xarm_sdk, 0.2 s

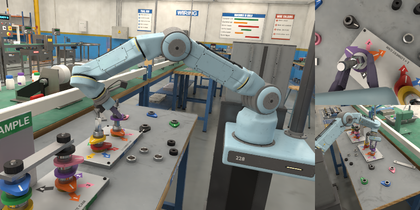R 239 -519 109, -49 44 -75, 67 75 0, 34. Camera 1038 -144 404, -93 -26 -27, -28 96 6
arm.set_servo_cartesian([239.4, -519.1, 108.9, -179.9, -41.1, 138.1])
arm.set_gripper_position(405)

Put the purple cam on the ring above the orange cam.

arm.set_servo_cartesian([239.4, -519.0, 89.6, -179.7, -41.0, 138.0])
arm.set_gripper_position(281)
